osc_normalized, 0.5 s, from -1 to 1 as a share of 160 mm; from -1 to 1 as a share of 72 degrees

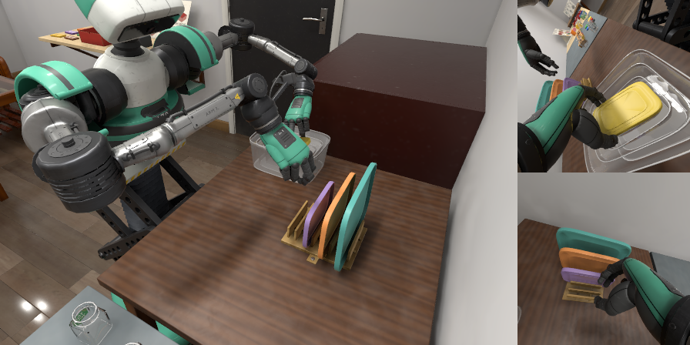R 513 17 992, -3 31 -95, 95 -28 -12, 25, tips 15 27 124, 24 67 125, 7 67 126, -10 40 66, -21 40 59. L 398 298 904, 24 -2 -97, 0 100 -2, 69, tips 15 -5 124, 23 -90 125, 6 -88 125, -10 -43 56, -22 -42 51. Base. Camera 740 -557 1427, -40 71 -58, 87 49 0

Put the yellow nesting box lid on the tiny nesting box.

[0.313, -0.042, -0.114, -0.237, -0.238, 0.172, 0.48, 0.000, 0.000, 0.000, 0.000, 0.000, 0.000, 0.000, 0.000, 0.000, 0.000, 0.000, 0.000, 0.000, 0.000, 0.000, 0.000, 0.000, 0.000, 0.000, 0.000, 0.000, -0.12, 0.000, 0.000, 0.000, 0.000, 0.000, 0.000, 0.000, 0.000, 0.000, 0.000, 0.000, 0.000, 0.000, 0.000, 0.000, 0.000, 0.000, 0.000]
